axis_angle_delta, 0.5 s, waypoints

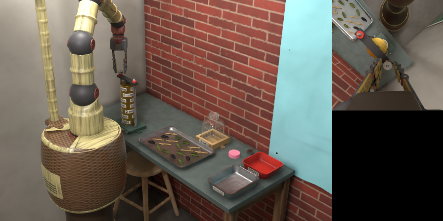R 472 308 1097, 0 0 -100, -74 68 0, 37. Base. Camera -989 -1632 2046, 61 65 -45, 73 -68 0

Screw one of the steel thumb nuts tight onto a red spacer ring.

position: 0.1 0.0 0.0; rotation: 0.00 0.00 1.00 58.7
base: 0.0 0.0 0.0
